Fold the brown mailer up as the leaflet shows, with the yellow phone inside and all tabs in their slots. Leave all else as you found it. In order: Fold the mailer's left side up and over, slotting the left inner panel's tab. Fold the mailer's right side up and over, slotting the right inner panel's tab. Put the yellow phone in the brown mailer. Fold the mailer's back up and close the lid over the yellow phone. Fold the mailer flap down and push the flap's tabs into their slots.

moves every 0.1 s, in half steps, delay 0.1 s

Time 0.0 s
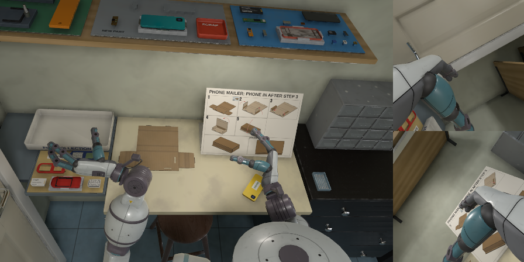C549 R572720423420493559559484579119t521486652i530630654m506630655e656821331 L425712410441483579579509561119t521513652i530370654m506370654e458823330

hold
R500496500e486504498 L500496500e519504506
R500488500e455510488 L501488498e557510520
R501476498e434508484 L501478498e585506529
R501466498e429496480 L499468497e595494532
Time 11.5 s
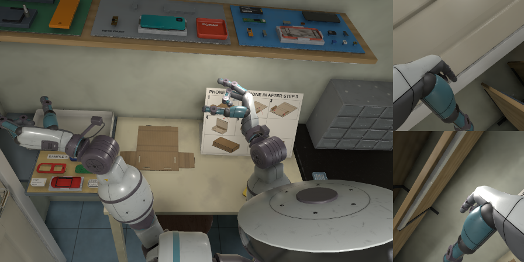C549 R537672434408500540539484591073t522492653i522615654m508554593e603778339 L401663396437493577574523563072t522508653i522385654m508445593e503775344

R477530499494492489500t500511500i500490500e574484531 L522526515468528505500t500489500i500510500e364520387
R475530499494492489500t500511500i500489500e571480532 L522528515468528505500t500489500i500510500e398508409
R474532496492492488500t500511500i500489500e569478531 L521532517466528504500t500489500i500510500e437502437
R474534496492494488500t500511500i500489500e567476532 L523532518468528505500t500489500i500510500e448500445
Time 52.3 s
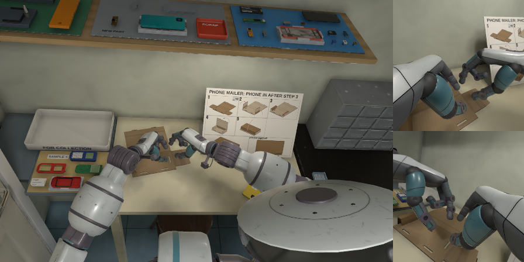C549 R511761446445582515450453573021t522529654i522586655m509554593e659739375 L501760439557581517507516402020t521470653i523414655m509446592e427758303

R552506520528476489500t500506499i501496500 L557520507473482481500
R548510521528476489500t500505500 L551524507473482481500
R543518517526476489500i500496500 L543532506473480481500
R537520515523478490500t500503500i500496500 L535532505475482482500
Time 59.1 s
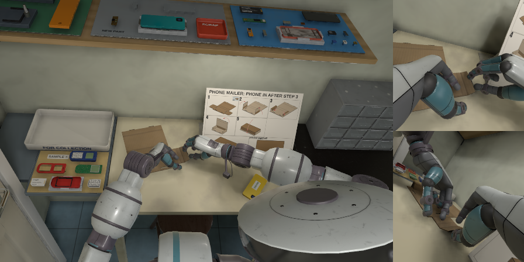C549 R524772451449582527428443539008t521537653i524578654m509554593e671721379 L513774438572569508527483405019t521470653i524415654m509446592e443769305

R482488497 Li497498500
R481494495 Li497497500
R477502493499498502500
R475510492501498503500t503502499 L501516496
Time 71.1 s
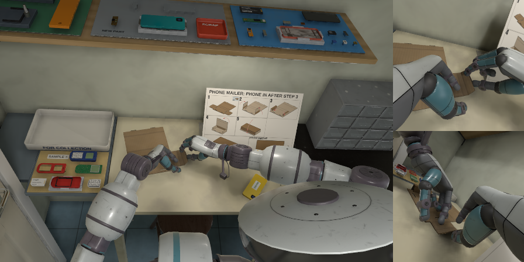C549 R520770448450582528428443539010t520536654i523578655m509554593e670715383 L512774435572569506524483404020t521470653i523415655m509446593e437766303

R477514493503500508500t502504499
R481512493503500508500t503503500
R484510496t505503500
Rt506503500
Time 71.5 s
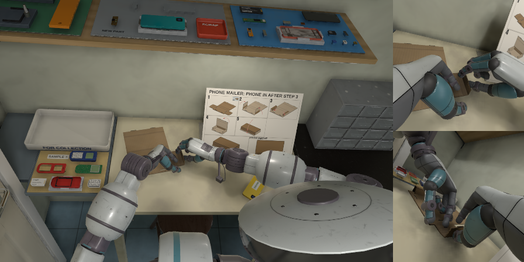C549 R517772446447580529430439538008t518538653i523578655m509554593e668724380 L512774435572569506524483404020t521470653i522414655m509446593e437766303

Rt507502500 Li497497500
Li497496500
Rt507503500
Rt507503500
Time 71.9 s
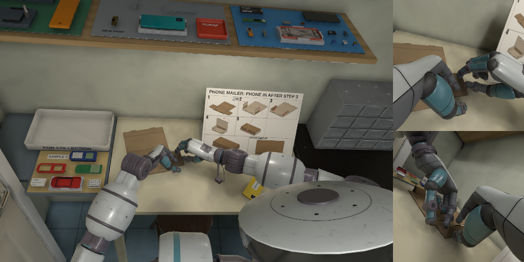C549 R516772447447579529431439538008t519538653i523578655m509554593e667725380 L512774435572569506524483404020t521470653i522414654m509446593e437766303

R493502497t508503500 Li497496501
R494496498
R494492498499498502500t508502500
R493488497t508503500
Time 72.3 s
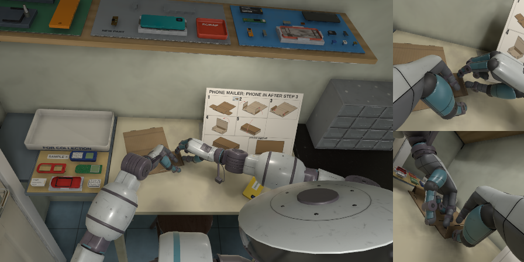C549 R516772447447579530431439538009t520538653i523578655m509554593e667724380 L512774435572569506524483404020t521470653i522415655m509446593e437766303

R491488496t508503500
R487488495t508504499 Li497494501
R485490494 Li496494501
R483490493t508506499 Li496493501
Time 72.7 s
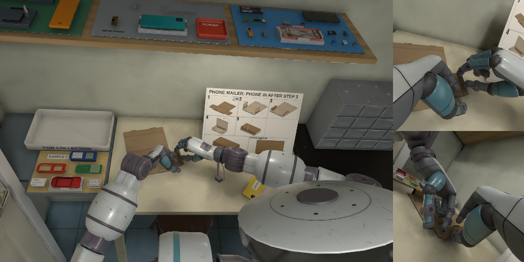C549 R515769446446579529430439537011t520535654i523578655m509554593e667723381 L512774435572569506524483404019t521470653i523415655m509446593e437766303

R485492494t509507499
R489496496
R497496503 Li496493501
R508492512 Li496492501
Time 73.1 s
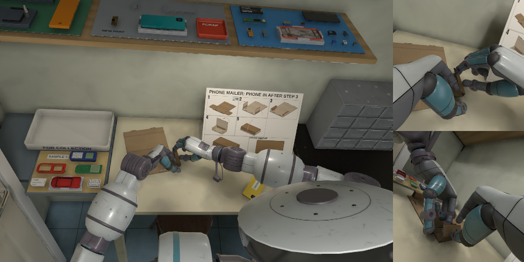C549 R513768446446579529430439537009t523537654i523578655m509554593e666723382 L512774435572569506524483404019t521470653i523415655m509446593e437766303

R521490517499500497500t504506498 L503514497
R533494519497500492500t500503499 L503504497
R538498519492500488500t497500500 L503494499
R538500519488500480500t495496501 L500490500
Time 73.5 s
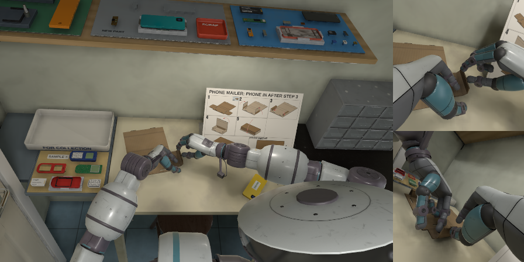C549 R518767449449581528428442538004t527542652i523578655m509554593e668717384 L512773434572570505524482404021t521470653i522412656m509446593e437766303

R530502516486500475500t495496501e486356557 L478486506502498501500i497497499
R518506514485500473500 L440486515512494502500i500504499
R511510511484500470500 L415492520519494505500i501506499
R503508508485500473500 L412502515523496507500
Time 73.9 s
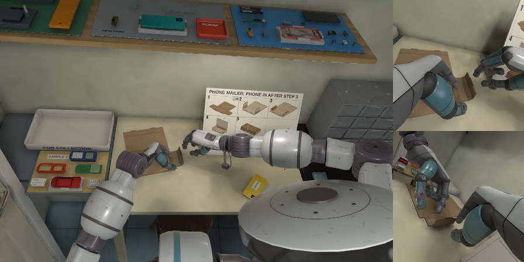C549 R524768451463591520420458543008t522538653i523578655m509554593e667692393 L504771437570570510526487404022t521470653i522410655m509446593e435764303

R498508506488500476500 L433512506519498505500
R497510501490500481500 L465518501
R497504503493500484500 L491518501i500501500
R497506501495500490500 L500518500
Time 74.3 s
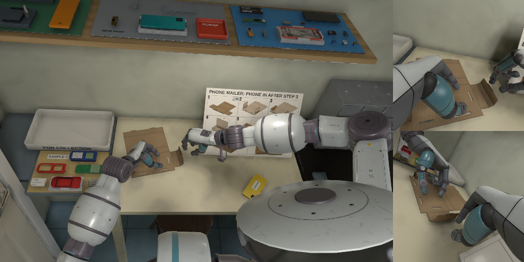C549 R525770452477596512415474546008t522538653i523578655m509554593e654669401 L493773439568571518528498404021t521470653i522413655m509446593e430762296

R496504500498500495500 L500518500
L500518500
R498498499 L501516498
hold
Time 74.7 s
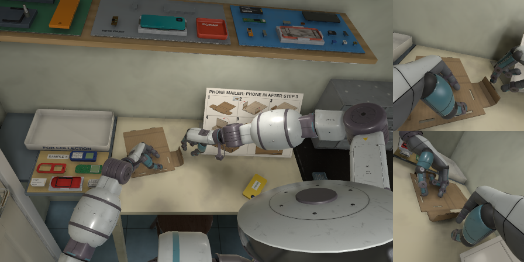C549 R524771452480597511414477546008t522538653i523578655m509554593e648663403 L492775439568571519528499404020t522471653i523414655m509446593e431762295

hold
L502514501t498500500
hold
R494504500 Li498500500
R484506496 Lt497500500
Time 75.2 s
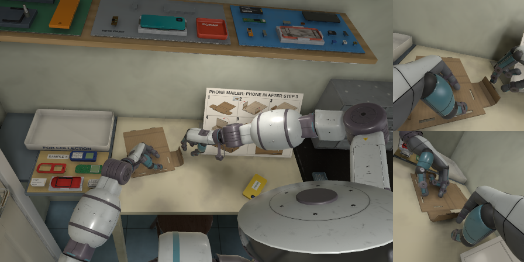C549 R524771452480597511414477546008t522538653i523578655m509554593e648663403 L492775439568570519528499404020t523470653i523414655m509446593e431762295

R478510491501500503500
R476514491503500508500
R480518490509500516500 Li498500499
R482512491512500524500
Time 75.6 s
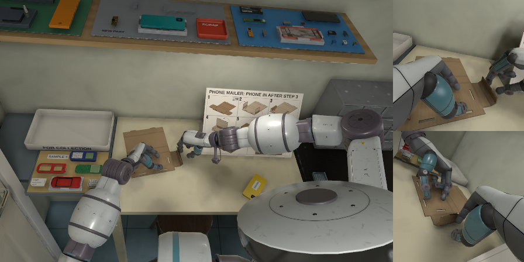C549 R520772450476596513415473546007t522538653i523577655m509554593e649669403 L493775439568570519528499404020t522470653i523414655m509446593e431762295

R485512488514500529500
R484510487516500532500i500502500 Lt497500500
R485506490515500527500
R483504493510500519500 Lt496500500
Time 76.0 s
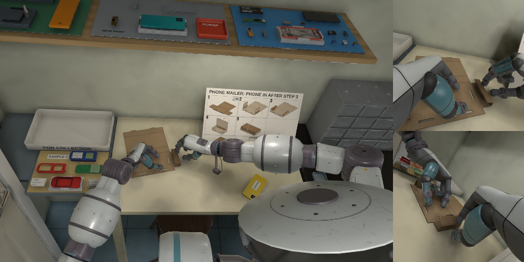C549 R516773448458588522423453542008t522538653i523578655m509554593e661699394 L493775439568570519528499404020t522470653i522413654m509446593e431762295

R481504495508500514500
R481504495508500514500i500501501 Li498501501
R484506492506500513500
R485506494506500511500
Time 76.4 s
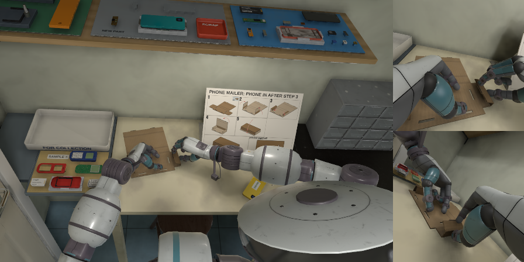C549 R513772447450582527428443539010t520537653i523580655m509554593e664717386 L493775439568570519528499404020t522470653i522414655m509446593e431762295

R484506496505500508500i500499500
R486504497t504502500
R486502499t505502500
R487498499t506503500 Lt496500499
